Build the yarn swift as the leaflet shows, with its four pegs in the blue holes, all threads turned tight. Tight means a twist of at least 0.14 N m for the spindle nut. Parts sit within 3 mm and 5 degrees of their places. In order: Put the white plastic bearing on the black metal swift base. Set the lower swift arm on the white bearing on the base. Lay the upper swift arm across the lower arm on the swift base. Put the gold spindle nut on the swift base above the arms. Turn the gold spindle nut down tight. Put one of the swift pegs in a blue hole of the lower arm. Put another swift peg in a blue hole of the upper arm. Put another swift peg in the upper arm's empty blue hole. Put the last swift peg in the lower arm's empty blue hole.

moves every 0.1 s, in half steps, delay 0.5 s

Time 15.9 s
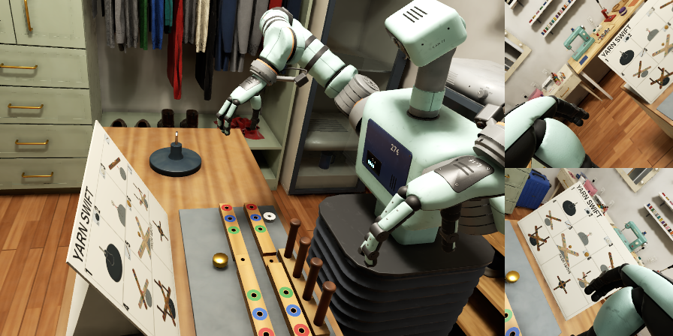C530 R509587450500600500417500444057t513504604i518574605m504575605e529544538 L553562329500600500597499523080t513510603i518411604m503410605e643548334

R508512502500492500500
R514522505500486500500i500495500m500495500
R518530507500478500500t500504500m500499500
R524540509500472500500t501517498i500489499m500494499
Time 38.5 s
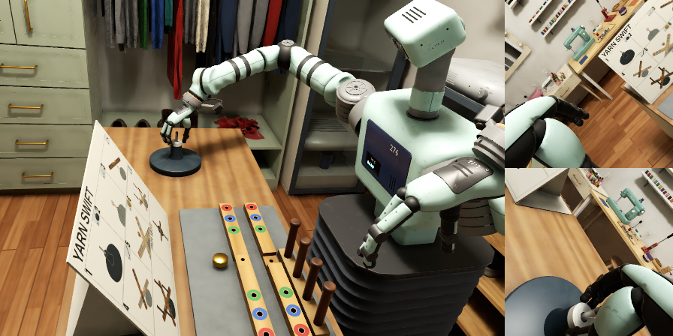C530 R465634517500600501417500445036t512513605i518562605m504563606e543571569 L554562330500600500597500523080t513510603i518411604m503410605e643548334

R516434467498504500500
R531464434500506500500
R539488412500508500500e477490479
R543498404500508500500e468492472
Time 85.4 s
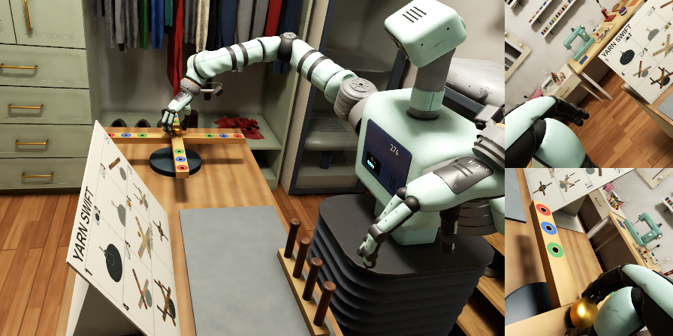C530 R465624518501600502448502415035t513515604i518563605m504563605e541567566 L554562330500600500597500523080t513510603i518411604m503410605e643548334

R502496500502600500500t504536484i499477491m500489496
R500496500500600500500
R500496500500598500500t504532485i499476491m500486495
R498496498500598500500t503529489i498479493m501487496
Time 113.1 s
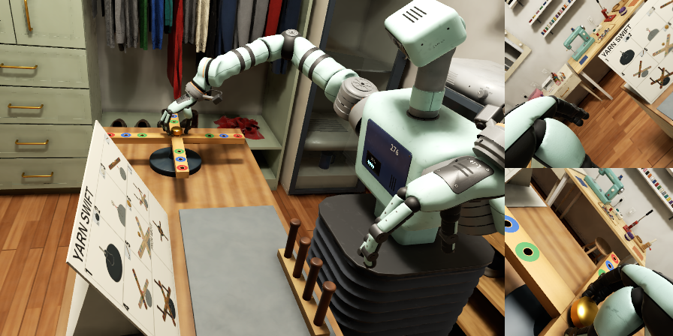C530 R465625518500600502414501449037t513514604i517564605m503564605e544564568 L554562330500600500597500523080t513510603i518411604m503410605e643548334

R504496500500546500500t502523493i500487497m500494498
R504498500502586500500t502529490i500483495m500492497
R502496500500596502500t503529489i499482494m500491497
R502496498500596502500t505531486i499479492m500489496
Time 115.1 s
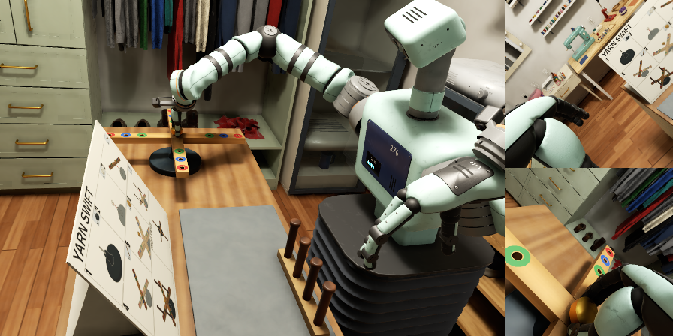C530 R464626518501600499491501600025t512520604i518558605m504558604e522556536 L554562329500600500597500523080t513510603i518411604m503410605e643548334

R502496502500496500500i500502500m500503500
R502498502500462500500
R502498500500420500500i500501500
R504498500500400500500
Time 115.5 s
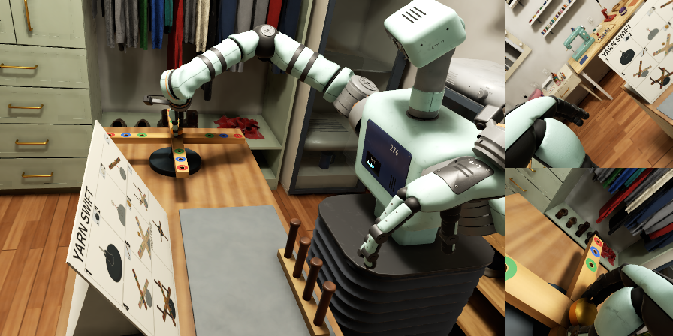C530 R464625518500600500497500600031t512517604i518561605m503561605e522556535 L554562330500600500597500523080t513510603i518411604m503410605e643548334

R504498500498394500500
R504498500498394500500m500501500
R504498500500394500500i500501501e554514571
R504498500498392500500
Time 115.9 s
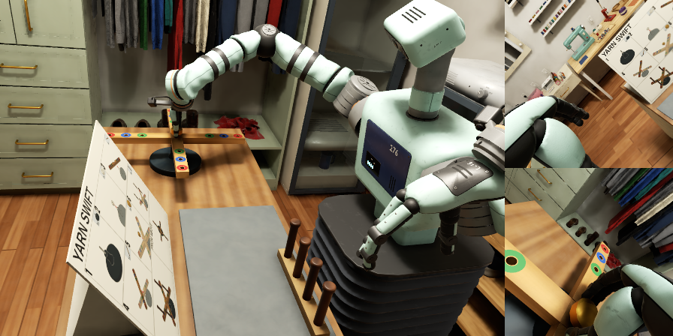C530 R463625518501600500466500594036t513515604i518563605m503564605e525556542 L553562329500600500597500523080t513510603i518411604m503410605e643548334

R504498500498392500500t500501500i500499500m500499500
R504500502498398500500t500507501i500493500m500493501
R504498502498404500500t500508501i500491500m500491501
R502496502496428502500t500506500i500496500m500499500
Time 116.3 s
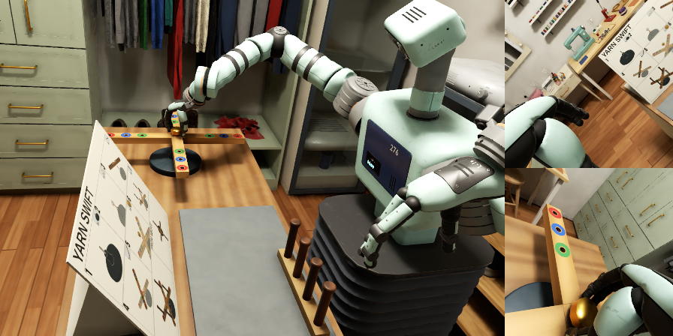C530 R464625517501600501409500540037t513514604i518564605m503564605e536560559 L554562330500600500597500523080t513510603i518411604m503410605e643548334

R500496502496468502500t501511497i500493498m500498498
Rt501519493i499489496m500497497
Rt501520493i499489496m500496498
R500496500500522498500t500522493i499486496m500493498
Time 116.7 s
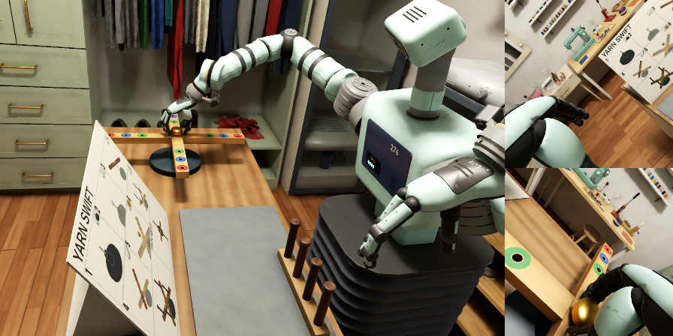C530 R465626517501600502407501463029t513519605i518560606m503561606e544563567 L554562330500600500597500523080t513510603i518411604m503410605e643548334

R500496500500558498500
R498496500500580498500e483484481
R498496502500588500500t501520493
R498496504500590502500m501492498
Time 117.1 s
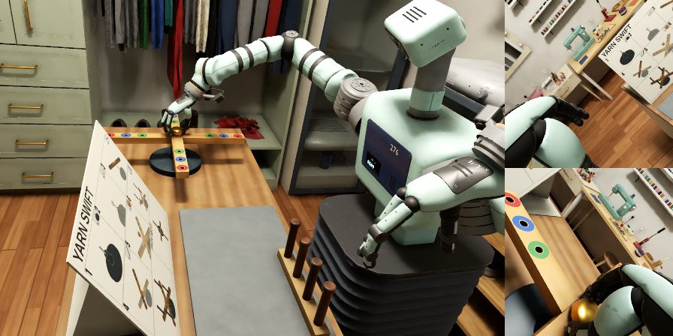C530 R465626517499600500413500450024t514522604i518558605m503560604e545564568 L554562330500600500597500523080t513510603i518411604m503410605e643548334

R496496506500590502500
R498496506500592500500t506521493
R500496508500592500500e450480433
R503496510502570500500t509523493i499490497e463482444
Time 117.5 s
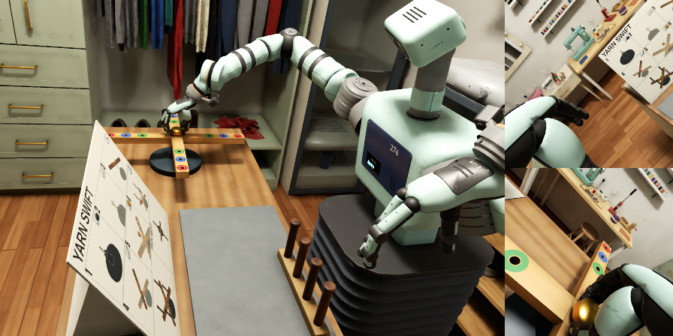C530 R465626517501600500400501502024t510522604i518557605m503560604e541561565 L554562329500600500597500523080t513510603i518411604m503410605e643549334

R507496512502536498500t505522493i499491497m499488496
hold
Rt499518494i499491497m499489498
hold
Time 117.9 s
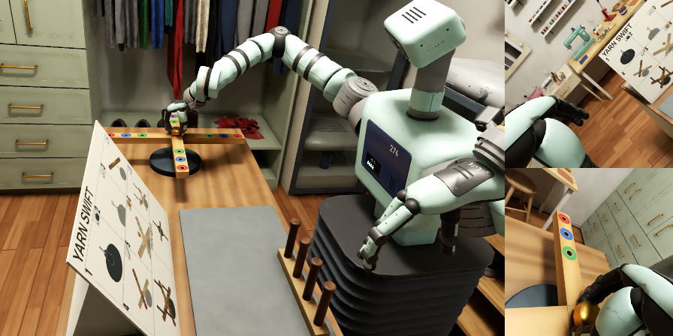C530 R463626516500600499423500564022t511523604i518553604m504561605e532558553 L553562329501600500597499524080t513510603i518411604m503410605e643548334

Rt498510497i499495499m500493499
Rt499501499i499499499m501498499
Rt499499500i500500499m501500499
Rt499498500i500501499m500501499
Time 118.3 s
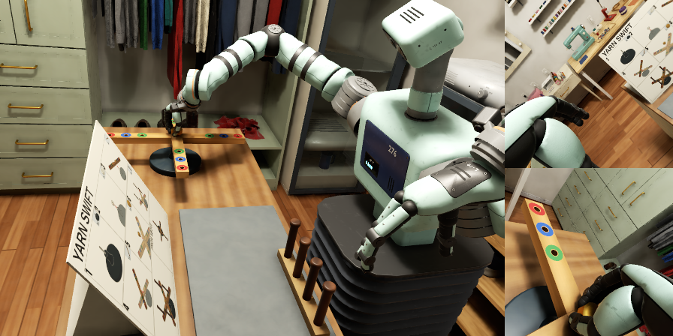C530 R462626516500600501434499575014t518529603i519550604m503561605e529557550 L553562329501600500597499524080t513510603i518411604m503410605e644548334

Rt499498500i499501500m500501499
Rt498497500i499501500m500502500
Rt495490500i499507500m500507500
Rt491485500i499511500m500508500
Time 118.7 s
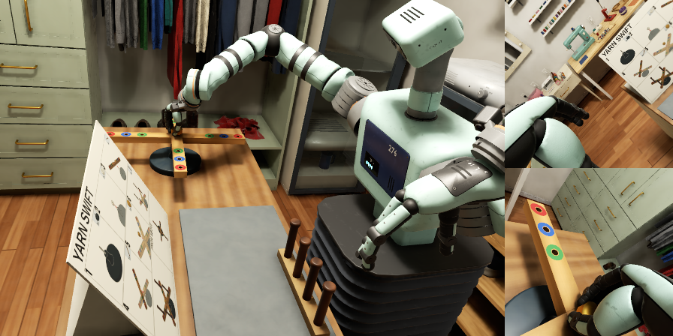C530 R463625517500600501434499575017t520528603i519552604m504562606e530557550 L553562329500600500597499523080t513510603i518411604m503410605e644548334

Rt489485500i499513500m500505500
Rt494491501i498508501m499500500
Rt498498501i499502501m500498500
R500500498i499499500
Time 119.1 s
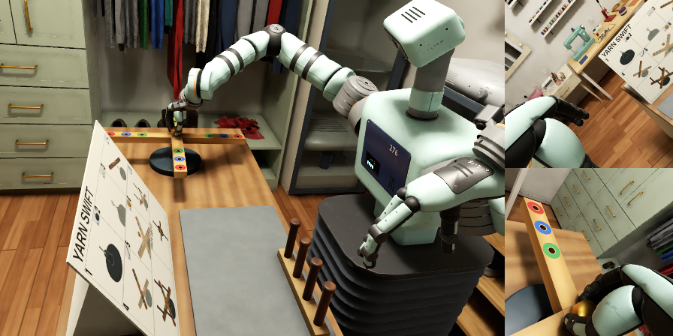C530 R463625518500600501434499575026t521522604i520558605m504565605e530557550 L554562330500600500597500523080t513510603i518411604m503410605e644548334

Rt501502500
R502498500
hold
hold
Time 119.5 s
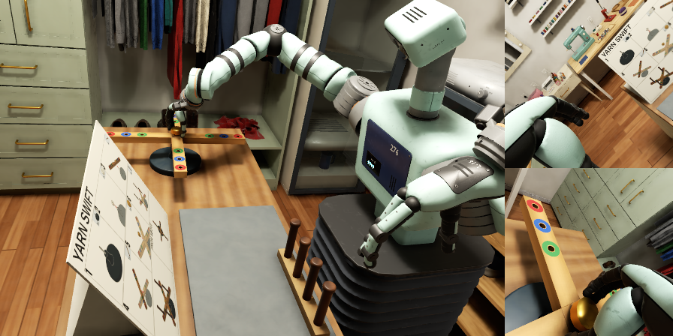C530 R464625518500600500434500575047t512509604i518569605m503568605e530557550 L554562330500600500597500523080t513510603i518411604m503410605e643548334

hold
Rt500499500i500502501m500501500
Rt500493501i501509502m500505501
Rt500485501i502513501m501513501
Rt500481499i502517498m501518500
Rt500485498i502513498m502517499
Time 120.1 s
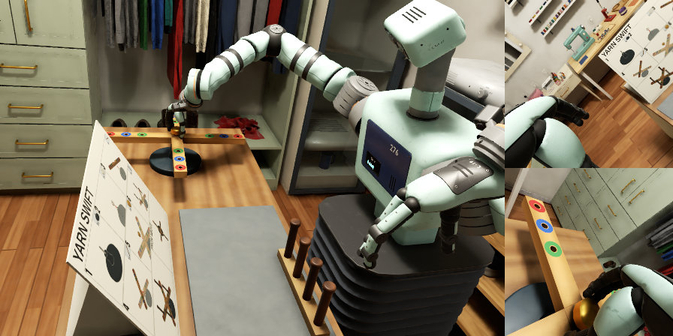C530 R464626517501600500434500575044t512511604i518568605m504568605e529558550 L554562330500600500597500523080t513510603i518411604m503410605e643548334

Ri501509498
hold
hold
R504474502t500501500i500496501m500498500
R506452500500498500500t500507501i500490501m500493500
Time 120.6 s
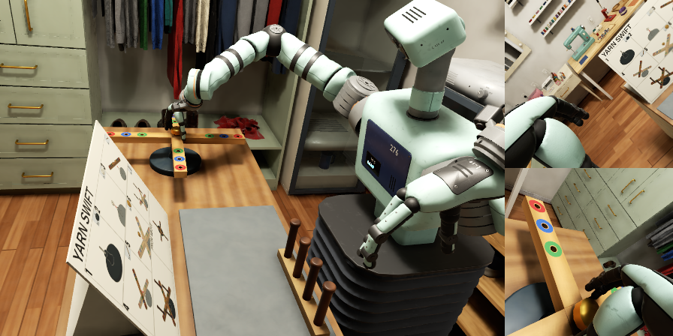C530 R464626517501600500434500575079t512493604i520585605m505585606e529558550 L554562330500600500597500523080t513510603i518411604m503410605e643548334

R519448487500490500500t500512501i500487501m500488500
R532452468500482500500t500515501i500488500m500488500
R543468452500474500500t500512500i500489500m500488500
R553488439500466500500t500511500i500489500m500488500
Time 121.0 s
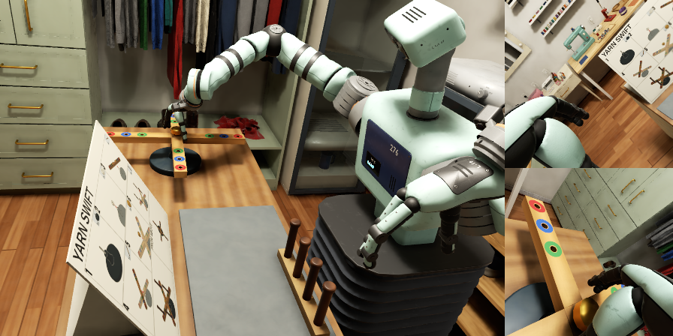C530 R464624517500600500434500575080t512490603i520589605m506589605e530557550 L554562330500600500597500523080t513510603i518411604m503410605e643548334

R557498433500464500500t500502500i500500499m500495500
R557500433500464498500t501508500i500497500m500497500
R557500433498462498500t500502500i500498500m500498500
R557498433498462500500t500504500i500494500m500495500
